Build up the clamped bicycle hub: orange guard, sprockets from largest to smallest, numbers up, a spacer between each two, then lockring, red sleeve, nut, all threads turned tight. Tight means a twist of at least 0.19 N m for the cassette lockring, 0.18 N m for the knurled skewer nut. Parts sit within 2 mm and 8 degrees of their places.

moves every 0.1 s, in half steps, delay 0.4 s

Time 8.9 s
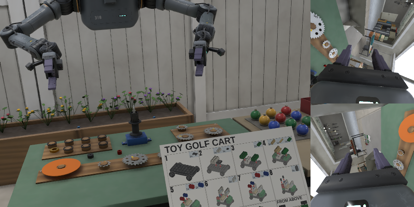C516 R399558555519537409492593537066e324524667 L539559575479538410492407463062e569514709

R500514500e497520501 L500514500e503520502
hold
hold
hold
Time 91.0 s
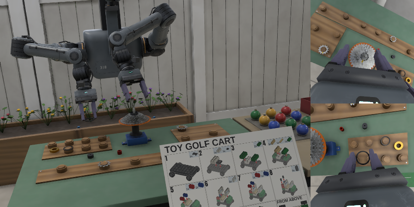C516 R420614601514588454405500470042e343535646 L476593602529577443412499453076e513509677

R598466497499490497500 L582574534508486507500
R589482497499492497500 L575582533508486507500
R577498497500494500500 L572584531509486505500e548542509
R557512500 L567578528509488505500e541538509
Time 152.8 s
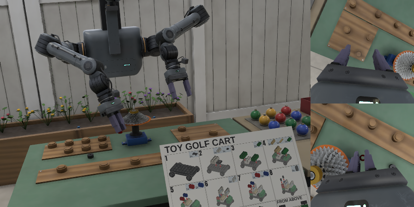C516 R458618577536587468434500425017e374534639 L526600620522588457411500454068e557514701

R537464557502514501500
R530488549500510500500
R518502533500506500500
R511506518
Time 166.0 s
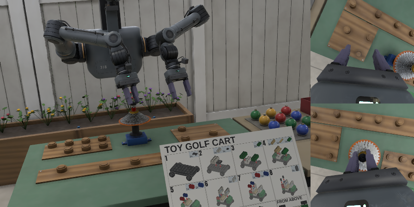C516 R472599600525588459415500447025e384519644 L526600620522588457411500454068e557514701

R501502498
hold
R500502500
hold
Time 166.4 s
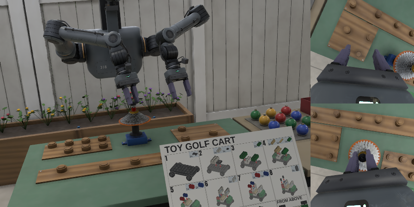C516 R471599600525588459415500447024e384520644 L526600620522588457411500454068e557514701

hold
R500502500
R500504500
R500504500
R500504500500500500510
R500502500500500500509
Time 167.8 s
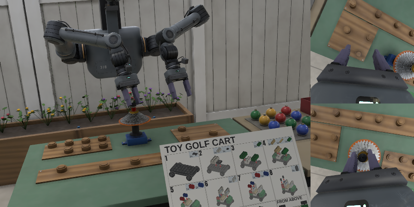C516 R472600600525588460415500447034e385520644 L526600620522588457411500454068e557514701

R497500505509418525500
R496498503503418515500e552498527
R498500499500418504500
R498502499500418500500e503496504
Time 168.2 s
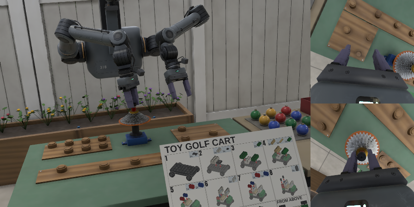C516 R471602601512599494457499409034e401519648 L526600620522587457411500454068e557514701

R500500500500426500466e501504498
R502500501500454500500
R500500500
hold
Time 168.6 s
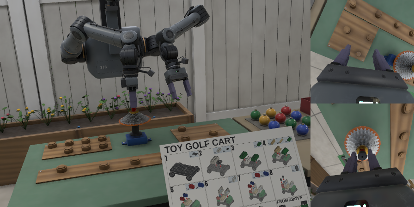C516 R470602602500600500519500402034e414518654 L526600620522588457411500454068e557514701

R500500500500500500500
hold
R500500500500508500500
R500500500500548500500
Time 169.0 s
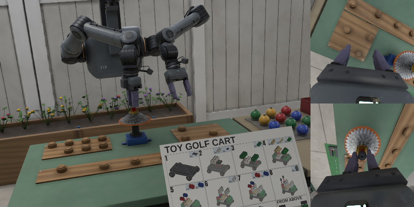C516 R470602602500600500553500415025e414518654 L526600620522587457411500454068e557514701

R500500500500592500500
R500500500500612500500
R500500500500616500500
R500500500500614500500e500510496
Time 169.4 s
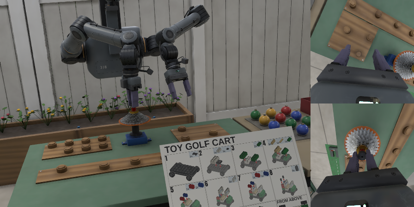C516 R470602602500600500546500411024e414518654 L526600620522588457411500454068e557514701

R498500499500614500500e500500500
R498500499500614500500e502498501
R498500499500616500500e500496500
R500500500500616500500e503500499
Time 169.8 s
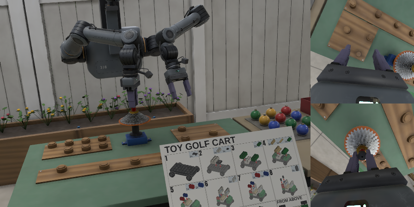C516 R470602602500600500464500407024e414523651 L526600620522588457411500454068e557514701

R498500499500614500500e503500499
R498500499500614500500e504500500
R498500499500616500500e503496502
R498500499500616500500e502498501
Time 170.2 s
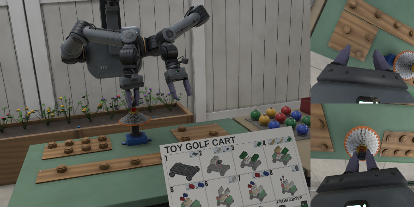C516 R470602602500600500409500458024e413523651 L526600620522588457411500454068e557514701

R498500499500614500500e503504499
R498500499500614500500e503502499
R498500499500616500500e504500500
R498500499500616500500e503502499
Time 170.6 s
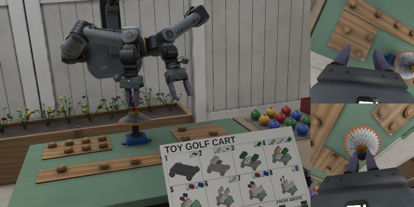C516 R470602602500600500415500553024e413523651 L526600620522588457411500454068e557514701

R498500499500616500500e500500500
R498500499500614500500e500500500
R498500499500614500500e500502500
R498500499500616500500e500502500
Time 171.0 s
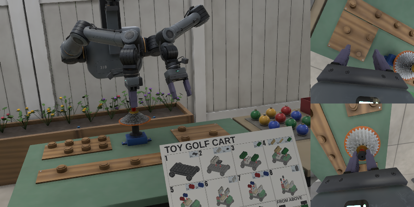C516 R470602602500600500487500599024e414523651 L526600620522588457411500454068e557514701

R498500499500616500500e498500499
R500500500500616500500
R500500500500606500510
R498500499500566500509
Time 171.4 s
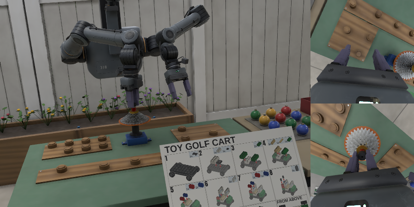C516 R470602602500600500560500580024e414523651 L526600620522588457411500454068e557514701

hold
hold
hold
R502500501
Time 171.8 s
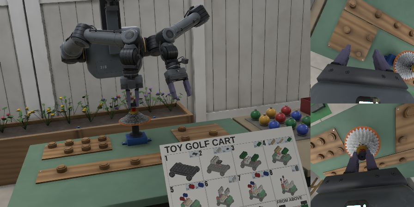C516 R470602602500600500600500501024e415526650 L526600620522588457411500454068e557514701

hold
hold
hold
hold
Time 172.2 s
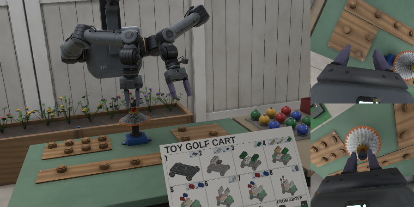C516 R470602601500600500600501497033e415527650 L526600620522588457411500454068e557514701

hold
R500500500500454500500e494482506
R500500500500406500500
R500500500500392500500
R500500500501392498500
R500500500500390500500
R500500500500390500500
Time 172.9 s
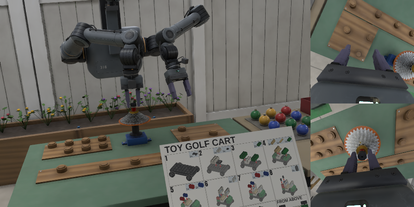C516 R470602602500600500599500512033e414525651 L526600620522588457411500454068e557514701

R500500500500390500500e499488506
R500498500500392500500e497498501
R500500500500392500500e498500499
R500500500500390500500e500500500
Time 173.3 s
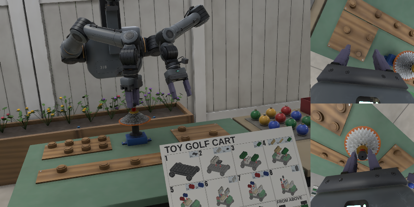C516 R470602602500600500548500588033e414520653 L526600620522588457411500454068e557514701

R500500500500390500500e500500500
R500500500500390500500e500498500
R501500498500390500500e499498502
R500500500500390500500e500500500
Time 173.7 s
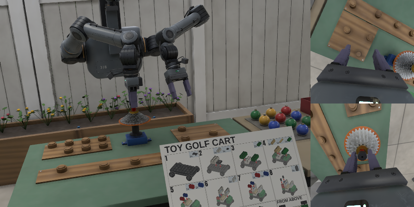C516 R470602602500600500477500597033e414519653 L526600620522587457411500454068e557514701

R500500500500390500500e498502499
R500500500500390500500e498500499
R500500500500390500500e499498502
R500500500500390500500e499496502
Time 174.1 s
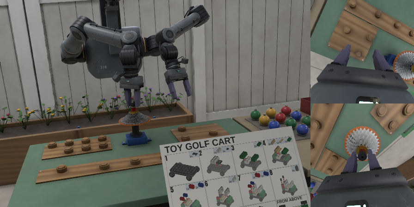C516 R470602601500600500412500547033e414518654 L526600620522588457411500454068e557514701

R500500500500390500500e498500499
R500500500500390500500e498500499
R500500500500390500500e500500500
R500500500500390500500e500500500
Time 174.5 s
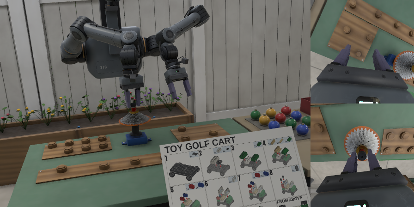C516 R470602602500600500410500456033e414518654 L526600620522588457411500454068e557514701

R500500500500390500500e500500500
R500500500500390500500e500500500
R500500500500390500500e500500500
R500500500500398500466
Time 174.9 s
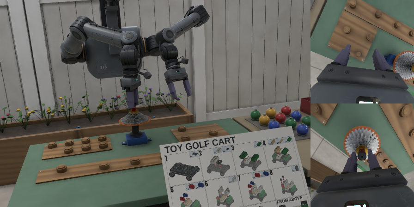C516 R470602602500600500474500404033e414518654 L526600620522588457411500454068e557514701

R500500500500438500500
R500498500500478500500
hold
R500500500
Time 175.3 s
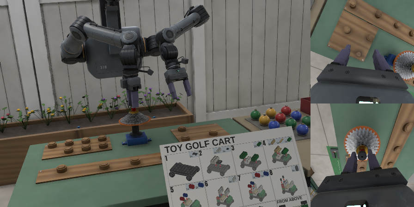C516 R470602602500600500554500416033e414518654 L526600620522588457411500454068e557514701

hold
R500500500500508500500
R500500500500548500500
R500500500500590500500
R500500500500606500500
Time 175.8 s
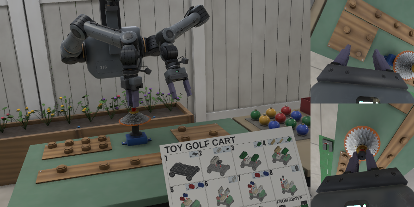C516 R470602602500600500569500428024e414516655 L526600620522588457411500454068e557514701

R500500500500610500500
R500500500500610500500
R501500498500610500500e500514496
R501500498500610500500e497500501
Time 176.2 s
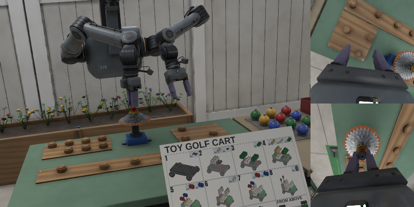C516 R470602602500600500548500412024e414519653 L526600620522588457411500454068e557514701

R501500498500610500500e499496502
R501500498500610500500e497498501
R501500498500610500500e497500501
R499500497500610500500e498502499
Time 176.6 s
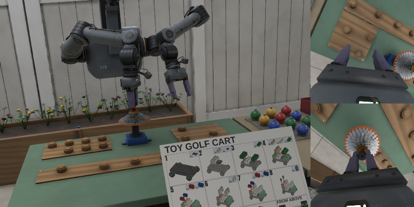C516 R470602602500600500467500406024e414523651 L526600620522588457411500454068e557514701

R499500497500610500500e498502499
R499500497500610500500e497498501
R499500497500610500500e497498501
R499500497500610500500e498502499
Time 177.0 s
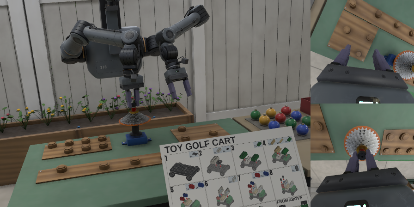C516 R470602602500600500407500462024e414523651 L526600620522588457411500454068e557514701

R499500497500610500500e498502499
R498500499500610500500e501502498
R498500499500610500500e498500499
R498500499500610500500e500498500
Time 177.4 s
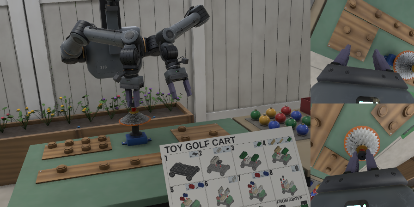C516 R470602602500600500416500554024e414523652 L526600620522588457411500454068e557514701

R498500499499610502500e503500502
R498500499499610502500e499498502
R498500499500610500500e498498499
R498500499500610500500e500500500
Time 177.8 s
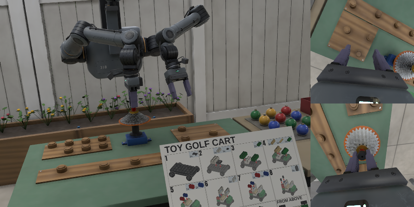C516 R471602602500600500474500597024e414523651 L526600620522588457411500454068e557514701

R498500499500610500500e501506498
R497500501500610500500e500508496
R497500501500602500510
R499500502500562500500e502506497
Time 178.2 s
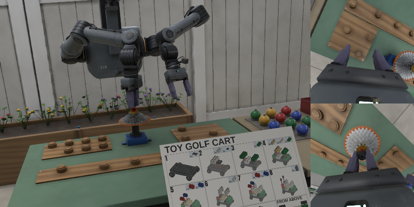C516 R470602602500600500563500577024e414523651 L526600620522588457411500454068e557514701

R500500500500522500500
hold
hold
hold
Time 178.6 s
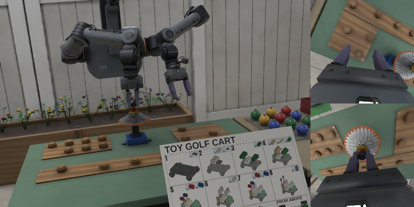C516 R470602601500600500599500515024e414525650 L526600620522587457411500454068e557514701

hold
hold
R500500500500454500500
R500500500500406500500
R500500500500390500500e499470513
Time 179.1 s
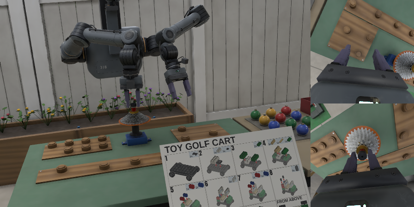C516 R470602601500600500600500497034e414525651 L526600620522588457411500454068e557514701

R500500500500390500500
R499500502500390500500e500482509
R500498500500390500500e501494503
R500500500500392500500e500498500
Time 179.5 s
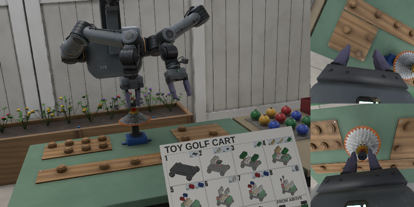C516 R470602601500600500591500541034e414523651 L526600620522588457411500454068e557514701

R500500500500392500500e500500500
R500500500500390500500e500500500
R500500500500390500500e500500500
R500500500500390500500e500500500
